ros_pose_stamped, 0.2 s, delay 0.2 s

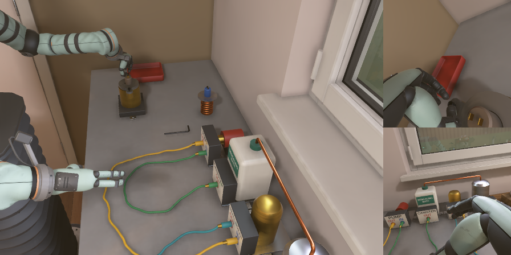R 383 -240 245, 36 70 -61, 89 -45 2, 81, tips 13 -10 103, 18 89 104, 3 90 105. L 459 393 119, 0 0 -100, -49 -87 0, 6, tips 15 -26 90, 15 -53 91, 5 -37 61. Base. Camera 473 -740 751, 16 76 -63, 98 -20 1
right_pose: {position: {x: 0.3828, y: -0.2404, z: 0.2449}, orientation: {x: -0.762, y: -0.476, z: -0.377, w: 0.224}}
right_gripper: {position: 0.0806}
right_thumb: {thumb_x: 0.0126, thumb_y: -0.0103, thumb_z: 0.1033}
right_index: {index_x: 0.0178, index_y: 0.0890, index_z: 0.1043}
right_middle: {middle_x: 0.0034, middle_y: 0.0896, middle_z: 0.1053}
left_pose: {position: {x: 0.4590, y: 0.3933, z: 0.1191}, orientation: {x: -0.968, y: 0.251, z: 0.001, w: 0.002}}
left_gripper: {position: 0.0060}
left_thumb: {thumb_x: 0.0146, thumb_y: -0.0265, thumb_z: 0.0903}
left_index: {index_x: 0.0148, index_y: -0.0533, index_z: 0.0914}
left_middle: {middle_x: 0.0049, middle_y: -0.0369, middle_z: 0.0612}
base: {forward: 0.0000, left: 0.0000, turn_left: 0.000}

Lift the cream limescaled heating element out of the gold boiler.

right_pose: {position: {x: 0.3826, y: -0.2405, z: 0.2449}, orientation: {x: -0.762, y: -0.476, z: -0.378, w: 0.223}}
left_pose: {position: {x: 0.4590, y: 0.3886, z: 0.1682}, orientation: {x: -0.941, y: 0.338, z: 0.000, w: 0.001}}
left_gripper: {position: 0.0069}
left_thumb: {thumb_x: 0.0144, thumb_y: -0.0258, thumb_z: 0.0902}
left_index: {index_x: 0.0148, index_y: -0.0537, index_z: 0.0913}
left_middle: {middle_x: 0.0052, middle_y: -0.0369, middle_z: 0.0612}
